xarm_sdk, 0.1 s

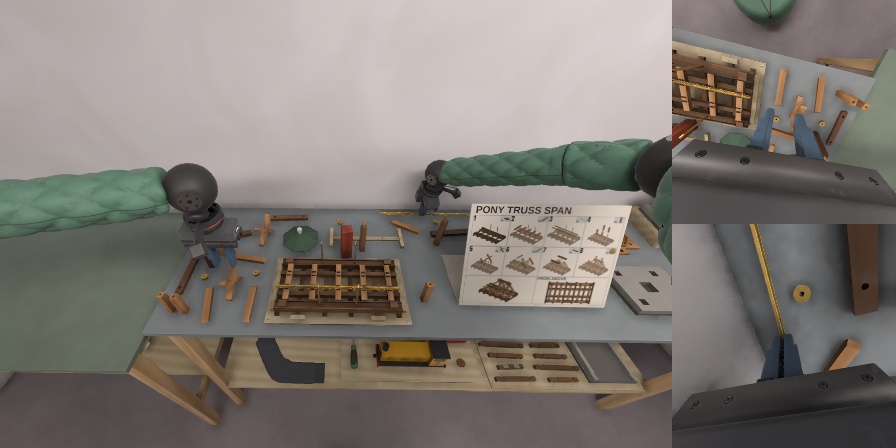R 939 -314 915, 22 0 -98, -98 0 -22, 3. L 531 272 1104, 0 0 -100, 0 100 0, 28. Base. Head 1 43. Camera 150 2 1592, 72 2 -69, 3 -100 0
right.set_servo_cartesian([939.4, -313.7, 915.0, -167.4, 0.0, -90.1])
right.set_gripper_position(25)
left.set_servo_cartesian([530.7, 271.5, 1103.7, 180.0, 0.0, -179.8])
left.set_gripper_position(216)
base.move(0.0, 0.0, 0.0)
head.move(1.4, 43.0)

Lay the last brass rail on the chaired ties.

right.set_servo_cartesian([908.4, -301.9, 954.7, -167.9, 0.0, -90.1])
right.set_gripper_position(2)
left.set_servo_cartesian([529.0, 302.1, 1074.4, 180.0, 0.1, -179.8])
base.move(0.0, -0.1, 0.0)
head.move(1.3, 42.9)
